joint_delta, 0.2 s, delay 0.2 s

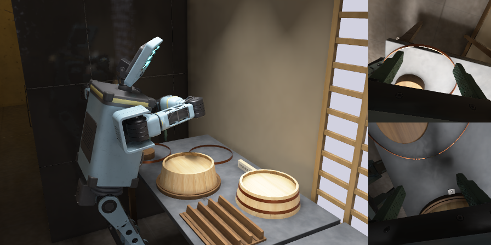R joints 112 -7 -98 108 94 -79 23, 262 112 150, 0 2 -100, 100 1 0, 91. L joints 103 104 -91 135 -91 86 -58, 259 449 150, 0 -2 -100, 100 2 0, 88. Torso joints 484. Base. Camera -416 -1623 884, 42 85 -32, 89 -45 -1

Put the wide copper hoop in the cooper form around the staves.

R482495479494478513501500 L478496477497473464502500 B500500500
